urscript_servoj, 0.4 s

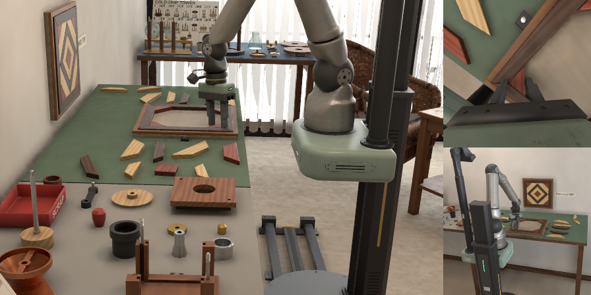R joints -26 20 -38 136 27 37 100, 365 -33 35, -7 8 -99, 72 -69 -11, 42. Torso joints 453. Base. Camera 370 1724 569, -1 -94 -33, -100 0 3
servoj([-0.4535, 0.3498, -0.6657, 2.3689, 0.4765, 0.6379, 1.7424])
rq_move(158)
set_torso([0.453])
set_base([0.000, 0.000, 0.0000])

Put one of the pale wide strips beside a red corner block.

servoj([-0.5673, 0.2729, -0.7242, 2.3702, 0.3692, 0.6513, 1.8835])
rq_move(140)
